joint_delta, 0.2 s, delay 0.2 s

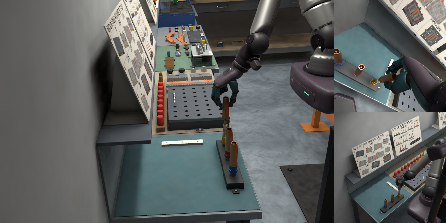R joints 67 38 58 143 45 -29 -70, 383 -48 203, -5 -1 -100, 100 -7 -5, 18, tips 15 29 124, 24 62 125, 6 62 125, -10 43 56, -22 42 51. Torso joints 877. Base. Camera 651 1075 753, -5 -89 -45, -100 8 -6

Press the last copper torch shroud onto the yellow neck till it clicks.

R472561469493462451507485t502514496i499492498m500493497r500499500l500500500 B500500500
